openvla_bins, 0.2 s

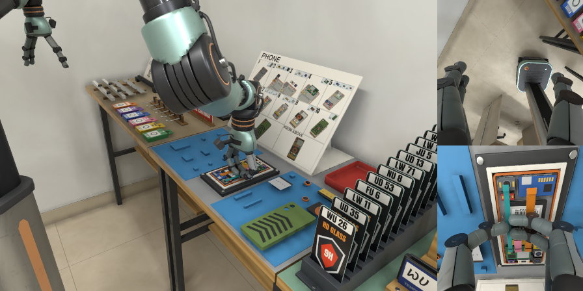R 62 83 891, 0 89 46, -55 -38 74, 0, tips 0 -10 128, 12 6 129, -12 7 129. L -587 -284 1102, 1 89 46, 96 13 -26, 126, tips 0 75 145, 12 -74 147, -12 -74 147. Base. Camera 1283, 0 -89 -46

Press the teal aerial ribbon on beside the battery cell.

129 124 126 128 128 128 0 128 128 128 128 128 128 128 128 128 128 128 128 128 128 128 255 128 128 128 128 128 128 128 128 128 128 128 128
